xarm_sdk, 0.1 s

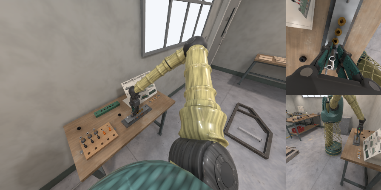R 612 -401 912, 0 0 -100, -100 -2 0, 17. Base. Camera 114 -57 1609, 57 -51 -64, -66 -75 0
arm.set_servo_cartesian([611.9, -401.4, 912.1, 179.8, 0.2, -88.8])
arm.set_gripper_position(129)
base.move(0.0, 0.0, 0.0)

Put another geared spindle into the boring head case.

arm.set_servo_cartesian([611.8, -402.2, 909.8, 179.9, 0.3, -88.8])
arm.set_gripper_position(1)
